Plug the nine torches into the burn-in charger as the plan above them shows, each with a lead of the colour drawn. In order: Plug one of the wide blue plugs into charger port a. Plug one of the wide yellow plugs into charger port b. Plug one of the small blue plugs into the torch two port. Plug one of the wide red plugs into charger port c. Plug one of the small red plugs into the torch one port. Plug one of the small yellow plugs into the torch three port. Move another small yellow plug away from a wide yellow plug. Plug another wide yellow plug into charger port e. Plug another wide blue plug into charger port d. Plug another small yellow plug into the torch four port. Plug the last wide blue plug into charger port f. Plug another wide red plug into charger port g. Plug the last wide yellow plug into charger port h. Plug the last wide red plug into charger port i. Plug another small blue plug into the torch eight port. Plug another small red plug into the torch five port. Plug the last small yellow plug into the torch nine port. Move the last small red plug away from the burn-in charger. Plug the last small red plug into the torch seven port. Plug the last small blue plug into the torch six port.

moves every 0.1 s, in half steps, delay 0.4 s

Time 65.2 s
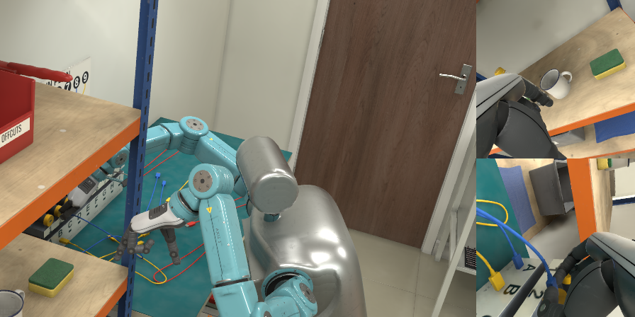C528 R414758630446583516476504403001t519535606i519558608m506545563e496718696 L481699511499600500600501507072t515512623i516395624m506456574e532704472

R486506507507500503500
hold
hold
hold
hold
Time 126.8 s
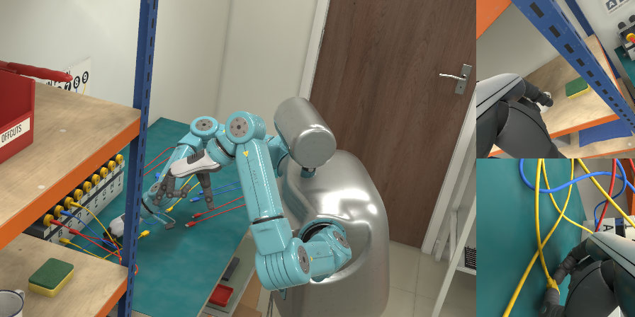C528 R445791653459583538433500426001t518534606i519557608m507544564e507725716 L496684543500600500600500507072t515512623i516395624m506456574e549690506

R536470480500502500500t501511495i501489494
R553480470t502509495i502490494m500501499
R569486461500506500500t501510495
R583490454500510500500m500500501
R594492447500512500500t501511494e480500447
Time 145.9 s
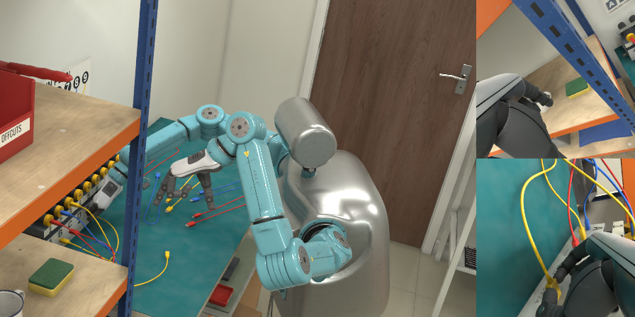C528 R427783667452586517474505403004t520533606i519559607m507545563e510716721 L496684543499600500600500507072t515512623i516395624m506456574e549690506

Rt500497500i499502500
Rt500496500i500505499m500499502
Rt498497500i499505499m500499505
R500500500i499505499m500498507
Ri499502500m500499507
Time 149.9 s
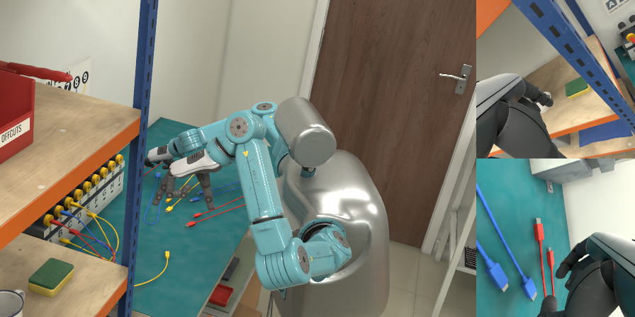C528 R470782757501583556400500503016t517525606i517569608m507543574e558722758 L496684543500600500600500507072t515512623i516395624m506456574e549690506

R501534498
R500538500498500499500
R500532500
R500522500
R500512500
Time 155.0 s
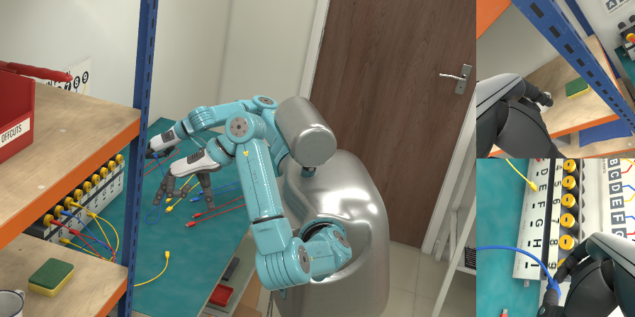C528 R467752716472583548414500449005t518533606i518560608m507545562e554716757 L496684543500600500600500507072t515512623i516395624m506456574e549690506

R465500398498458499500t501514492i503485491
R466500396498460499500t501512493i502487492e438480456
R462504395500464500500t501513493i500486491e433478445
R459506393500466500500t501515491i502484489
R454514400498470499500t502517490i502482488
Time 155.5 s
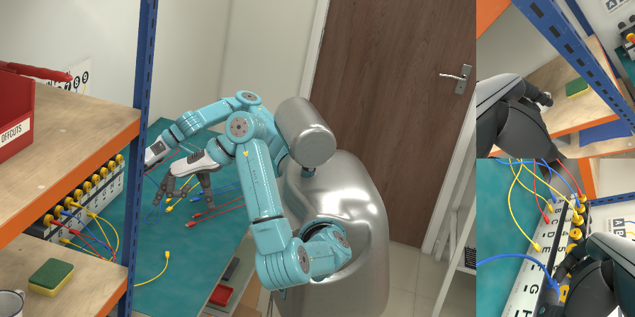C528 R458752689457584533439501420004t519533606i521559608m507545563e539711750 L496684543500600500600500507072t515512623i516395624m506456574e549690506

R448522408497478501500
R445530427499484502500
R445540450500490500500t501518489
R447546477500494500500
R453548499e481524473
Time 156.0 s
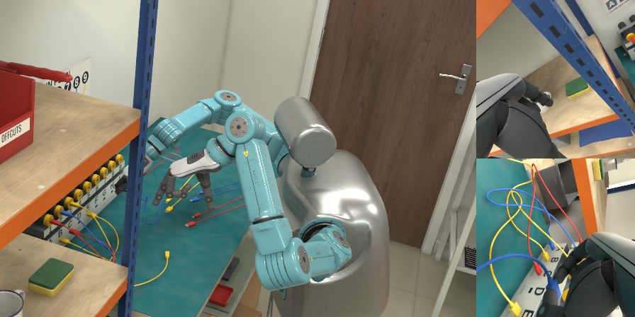C528 R447754660450585519466501406005t519533607i518559608m507545563e521707735 L496684543500600500600500507072t515512623i516395624m506456574e549690506

R462542509499500502500e489520485
R472532510t501516490i504484489e493516491
R484520507t500512493i503487492m500500499
Rt500508495i502491495
Rt499507496i501492496
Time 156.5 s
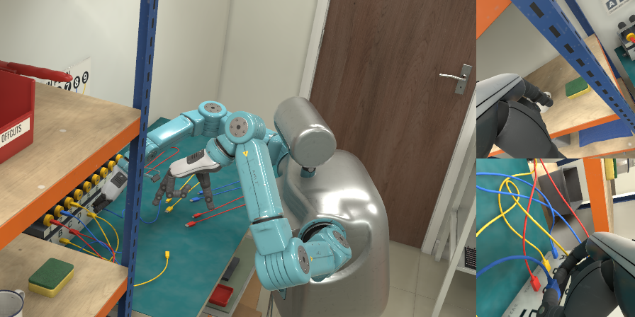C528 R433765651449585515473501404004t519533607i518559608m507545563e510713721 L496684543500600500600500507072t515512623i516395624m506456574e549690506

Ri498492495
hold
hold
hold
hold
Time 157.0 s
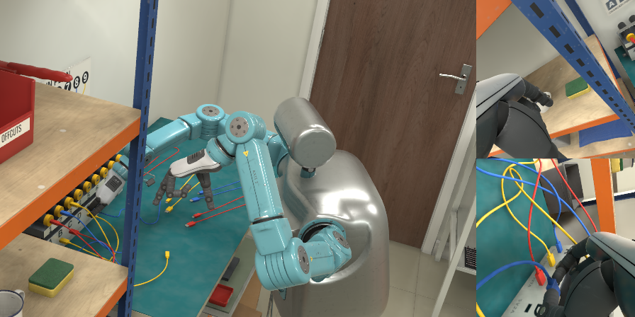C528 R430769652449584515473501404004t518533606i519560608m507545562e509715719 L496684543500600500600500507072t515512623i516395624m506456574e549690506

R500508500
R500518500
R499530502
R499538502501500498500
R499542502
R498542499501498498500
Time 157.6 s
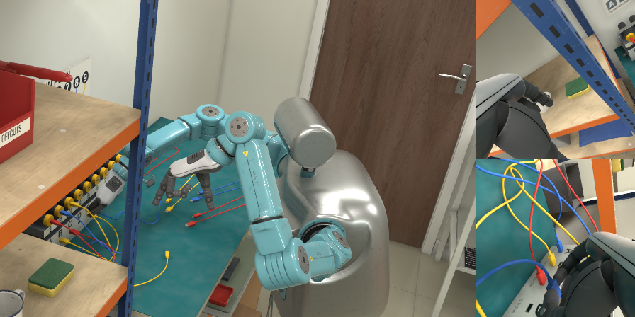C528 R430769653448584515473501404005t518533606i518560608m507545562e509715720 L496684543500600500600500507072t515512623i516395624m506456574e549690506

R493534501
R490526504
R483514506
R478508506
R480502507
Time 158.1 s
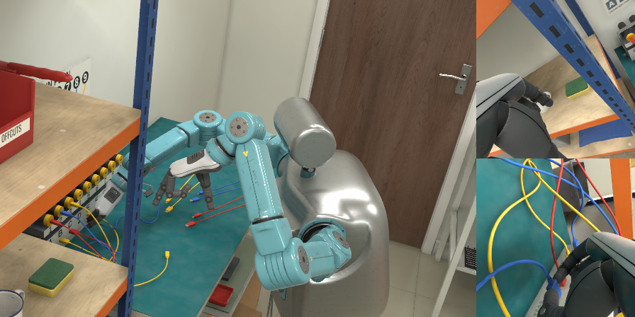C528 R430780653450585515474502404005t518533606i518560608m507545562e508720718 L496684543500600500600500507072t515512623i516395624m506456574e549690506

R487500506
R493500501
hold
Rt500508495i502490494m500500501
Rt501511494i503488493
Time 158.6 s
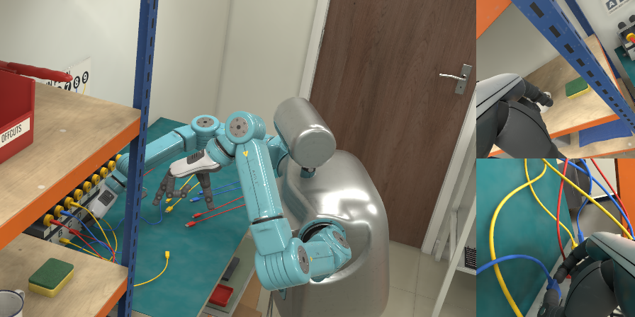C528 R425783654450585515474501404005t518533606i518560608m507545562e507723716 L496684543500600500600500507072t515512623i516395624m506456574e549690506

R499500502t501513493i503486492
R499500502503500499500t501516491i503484489
R498502499510500496500t501517490i501482488
R498502499510500496500t501514492i502485491
R497500501
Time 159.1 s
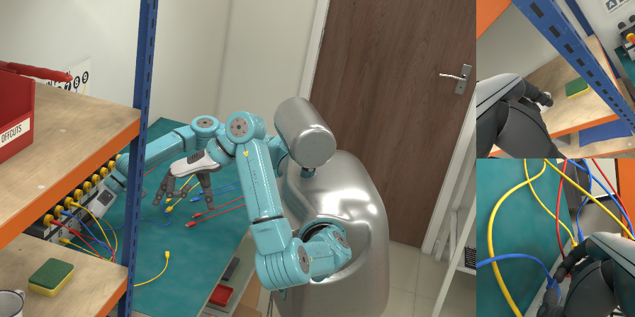C528 R425783655450585515474502404004t519533606i520559608m507545563e507724715 L496684543500600500600500507072t515512623i516395624m506456574e549690506

Rt501516491i503484490
R496500505t501517489i504482488
R493502506
R491502505
R491502507t501517490
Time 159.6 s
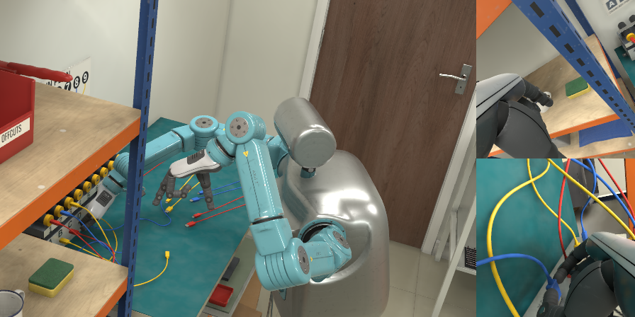C528 R425783654451585519474507404004t519533606i518559608m507545563e506723713 L496684543500600500600500507072t515512623i516395624m506456574e549690506

R491502507
R491502507502502501500
hold
hold
R491502507496498499500
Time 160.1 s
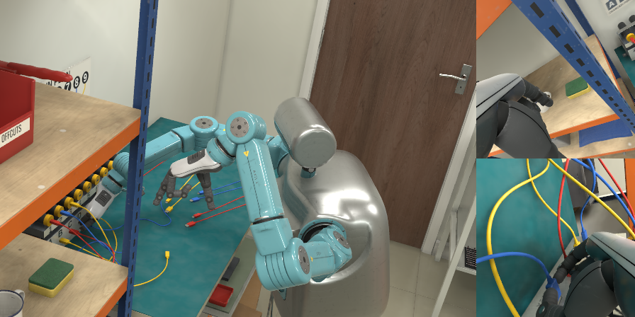C528 R424783655451585519474507404004t520533606i519559608m507545563e506723713 L496684543499600500600500507072t515512623i516395624m506456574e549690506

R490502509492496499500
R490502509
hold
hold
R488502508498502499500
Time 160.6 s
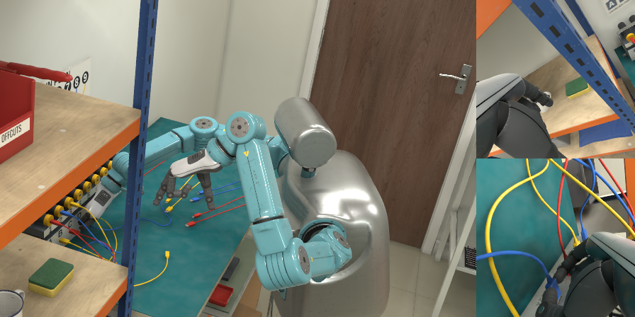C528 R424783655452586518475506403004t520533606i519559608m507545563e506723713 L496684543499600500600501507072t515512623i516395624m506456574e549690506

R487502510499500497500
R488502508499500497500
hold
hold
R488502508
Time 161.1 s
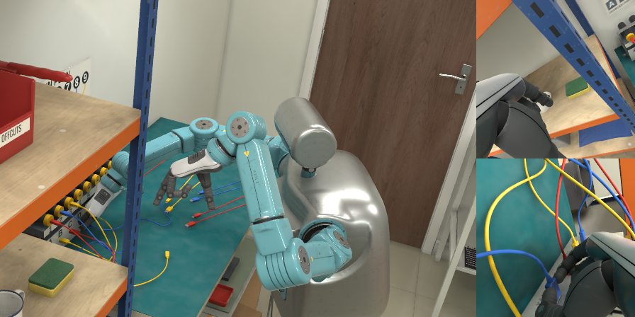C528 R423783655452586516476504403004t521533606i519559607m507545563e506725713 L496684543499600500600501507072t515512623i516395624m506456574e549690506

R487500510499500497500
Rt497517490
R491502507
hold
hold
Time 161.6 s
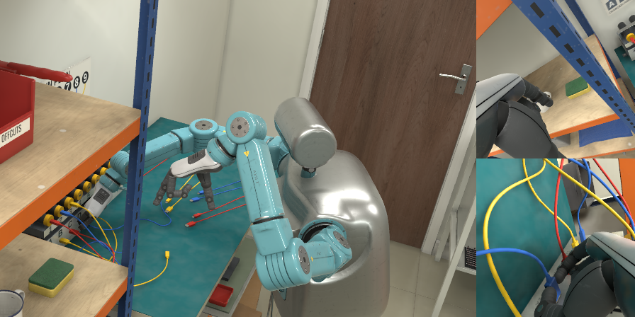C528 R423783655453587515476504403004t521533606i519559607m507545563e506725713 L496684543499600500600501507072t515512623i516395624m506456574e549690506

hold
R490502509
R487502510
hold
hold
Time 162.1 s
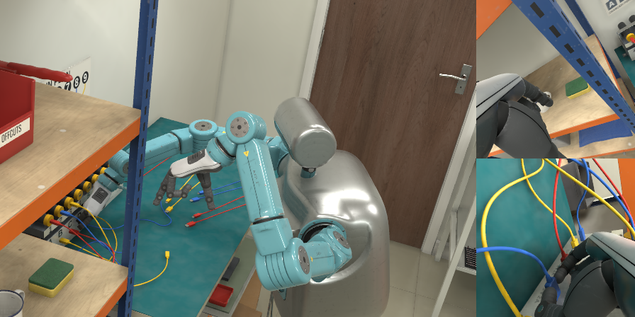C528 R422783655454588514477504403004t521533606i519559607m507545563e505726712 L496684543499600500600500507072t515512623i516395624m506456574e549690506

R494502509e500492500
R500502506t499513494i503486491
R500502504t499505498i501495498
Rt500499500i501500500
Rt500498500i500501500
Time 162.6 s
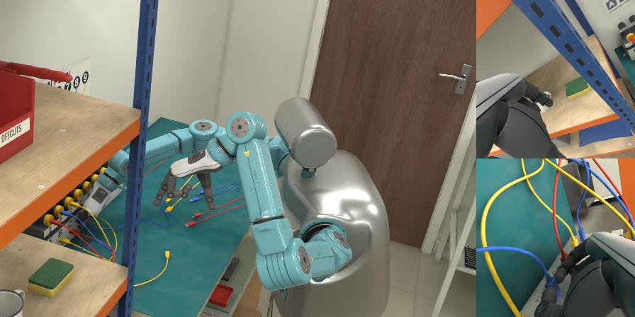C528 R422783655454588514477504403004t521533606i519559607m507545563e505726712 L496684543499600500600501507072t515512623i516395624m506456574e549690506

Rt501497500i500502500
Rt500497500i499502500
Rt499495500i499505500m500499502
Rt498494501i499505500m500499505
Rt497494501m500500506
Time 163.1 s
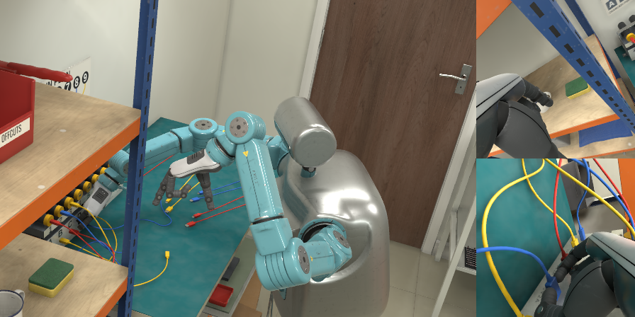C528 R422783655454587515476504403006t521532606i518561608m507545563e505724712 L496684543500600500600500507072t515512623i516395624m506456574e549690506

Rt497496501i500501500m500500506
R502500501t497497501m500500506
R507490499
R512478496t499500500m500499504
R520458493t501503500
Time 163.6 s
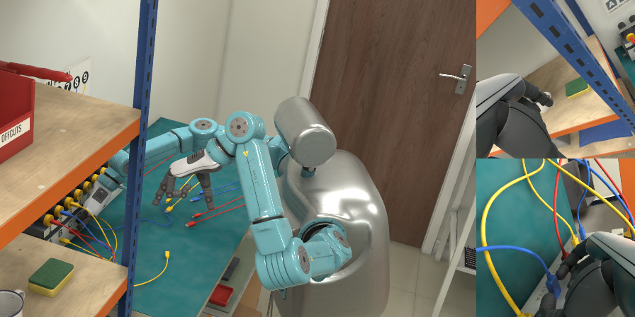C528 R422783656454588515476504403015t518526606i517567608m507545568e506724712 L496684543500600500600500507072t515512623i516395624m506456574e549690506

R528440490t501502500
R533422487500504500500t501502500
R535414488500510500500e512440518
R545420485500518500500
R557434482500528500500i500501500
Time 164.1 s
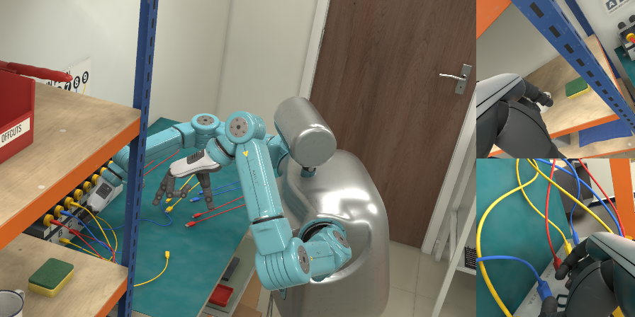C528 R426776655454587515476504403014t516526607i517566608m507543574e506721715 L496684543500600500600500507072t515512623i516395624m506456574e549690506

R571450479501538503500
R580464478501546503500
R584478478499550502500
R584490478499552504500
R582498477500554504500
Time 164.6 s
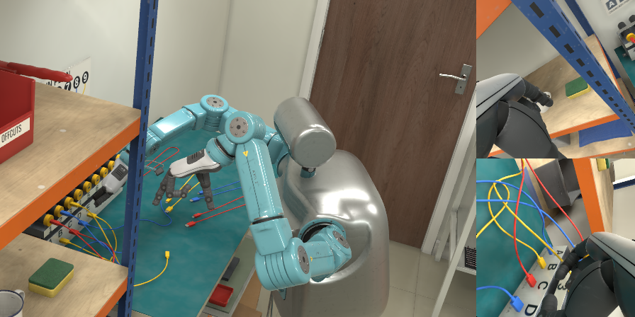C528 R438757651456587523461504408013t517527607i517567608m507543574e510707720 L496684543500600500600500507072t515512623i516395624m506456574e549690506

R580506478501556503500e481474434
R580516478503556503500e479474423
R579530480504554501500e477488411
R575546480504552501500
R568560482503548499500
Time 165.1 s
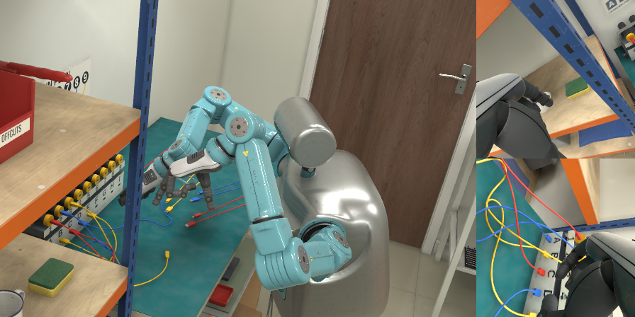C528 R458753647465585539427502432013t517527607i517567608m507543574e510698715 L496684543500600500600500507072t515512623i516395624m506456574e549690506

R556574484503540499500
R546582488502532501500
R535580493502522501500e487550445
R525568493502512501500
R517552494
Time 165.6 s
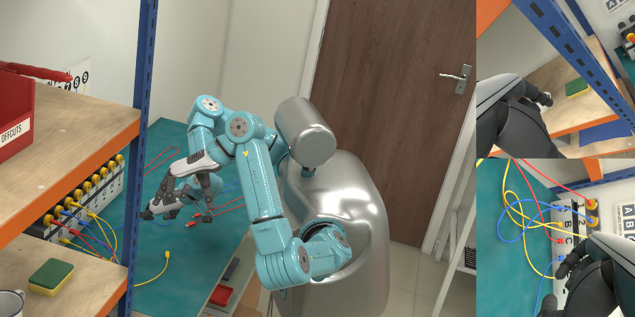C528 R481763642487584553403500476013t517527607i517567608m507543574e504697693 L496684543500600500600500507072t515512623i516395624m506456574e549690506

R512534498
R504516500
R502506501
hold
R500500500
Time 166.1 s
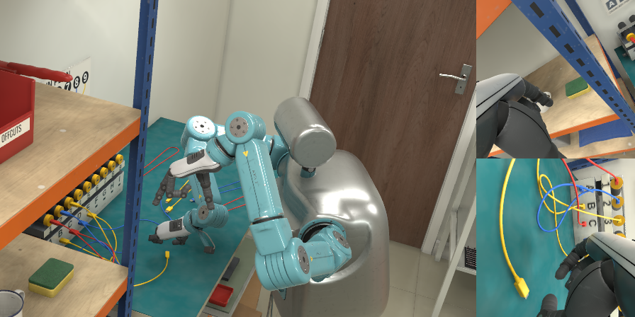C528 R488781640494583556400499490013t517527607i517567608m507543574e501709681 L496684543500600500600500507072t515512623i516395624m506456574e549690506

hold
R500506500i500499500
R500516500
R500528500500502500500
R499538497
R501538498
R500528500
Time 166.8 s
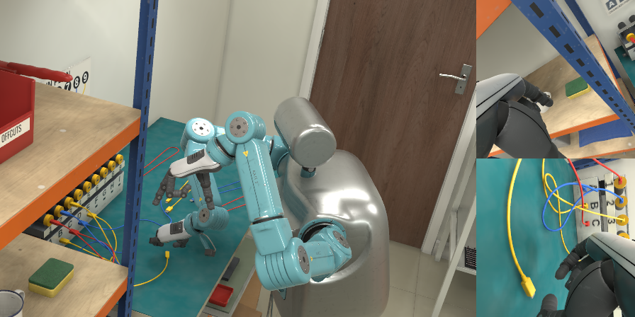C528 R489782640494583556401500490013t517527607i517567608m507543574e501711680 L496684543500600500600500507072t515512623i516395624m506456574e549690506

R500516500
hold
R500502500
Rt500503500i500497500
Rt501505500i501495500
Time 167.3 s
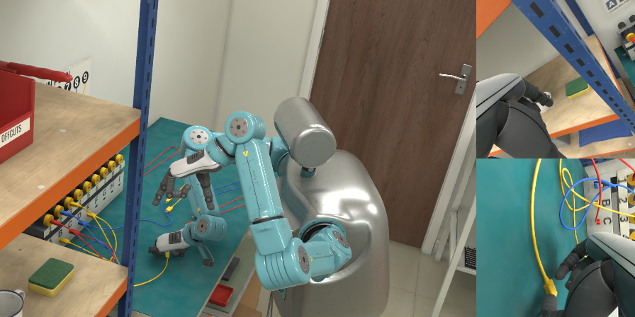C528 R489791640495583556400500491013t517527607i517566608m507543574e501717679 L496684543500600500600500507072t515512623i516395624m506456574e549690506

hold
Ri501495500
Rt500502500i500495500
Ri500495500
Rt500502500i500495500
Rt500503500i500495500
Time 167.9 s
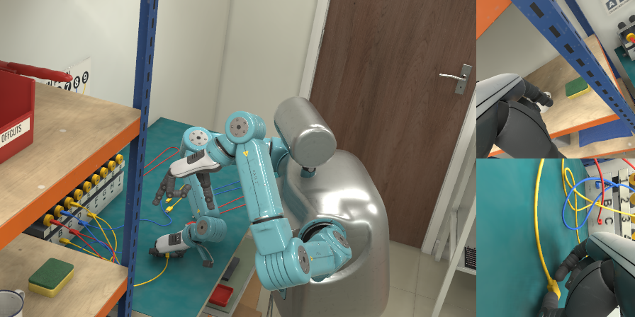C528 R489792640494583556400500491009t517530607i518564608m507543574e501717679 L496684543500600500600500507072t515512623i516395624m506456574e549690506

Rt501500500i500499500
Rt501506496i501494496m500500498
Rt502514491i503487491m500500497
Rt503519488i504483488m500500497
Rt502517491i503485490m500500497
Rt502518489i504483488m500500497
